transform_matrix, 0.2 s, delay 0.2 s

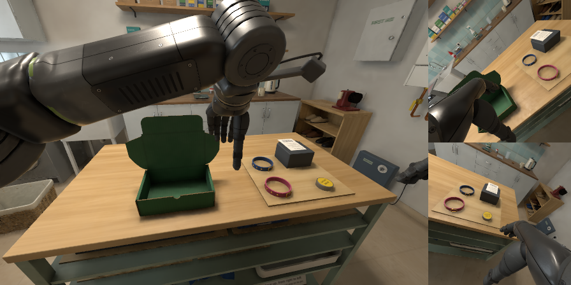R 425 -514 165, -1 21 -98, 99 -16 -4, 96, tips 15 -12 123, 21 106 124, 4 106 125, -13 107 122, -28 104 102. L 499 -73 253, 0 0 -100, -100 0 0, 96, tips 15 12 123, 21 -106 124, 4 -106 125, -13 -107 122, -28 -104 102. Base. Head -4 16. Camera 183 -10 429, 89 -6 -45, -7 -100 1
right matrix: 0.169 0.986 -0.006 0.425 0.964 -0.164 0.208 -0.514 0.204 -0.041 -0.978 0.165; gripper: 0.096; thumb: 0.015 -0.012 0.123; index: 0.021 0.106 0.124; middle: 0.004 0.106 0.125; ring: -0.013 0.107 0.122; little: -0.028 0.104 0.102
left matrix: 0.001 -1.000 -0.003 0.499 -1.000 -0.001 0.002 -0.073 -0.002 0.003 -1.000 0.253; gripper: 0.096; thumb: 0.015 0.012 0.123; index: 0.021 -0.106 0.124; middle: 0.004 -0.106 0.125; ring: -0.013 -0.107 0.122; little: -0.028 -0.104 0.102
base: 0.000 0.000 0.000
head: -0.068 0.279

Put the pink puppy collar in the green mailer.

right matrix: 0.214 0.975 -0.057 0.491 0.940 -0.190 0.283 -0.474 0.266 -0.114 -0.957 0.099
left matrix: 0.001 -1.000 -0.001 0.499 -1.000 -0.001 0.001 -0.073 -0.001 0.001 -1.000 0.253
